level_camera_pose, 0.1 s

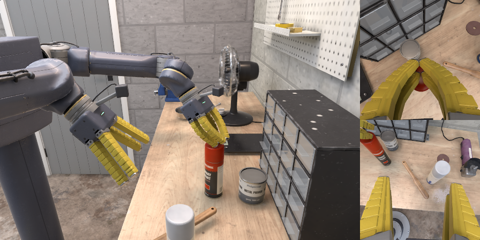R -100 300 489, 67 74 -4, -5 0 -100, 110. L 111 359 675, 54 78 -32, -51 0 -86, 0. Camera 553, -1 39 92, 100 3 0
R475575372567574496495500400110 L528590419554578468449500414000

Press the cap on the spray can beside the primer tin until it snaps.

L527589419553579469449500414015
